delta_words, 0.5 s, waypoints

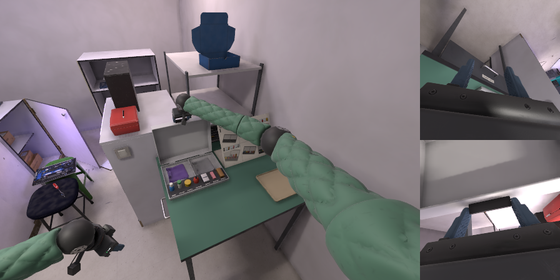R -180 542 924, -23 81 54, -92 0 -39, 80. L -367 712 276, 7 95 30, -84 -11 53, 60. Base. Head -10 37. Camera 852, 0 61 79, 100 -1 0

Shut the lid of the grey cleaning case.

R right 39 up 5 near 91 tipaway 3 tipleft 1 close 5 L right 1 up 1 near 1 B500500500
